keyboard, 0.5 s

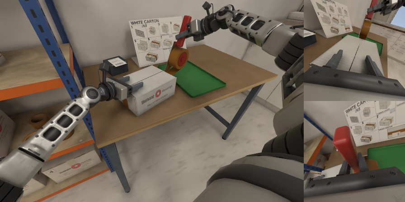R 138 183 686, -67 48 56, 72 27 63, 22. L -80 310 482, 58 21 78, 80 1 -60, 70. Base. Head -34 41. Camera 426, 0 66 75, 100 0 0

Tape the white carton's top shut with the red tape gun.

R> a17 r1 s15 x22
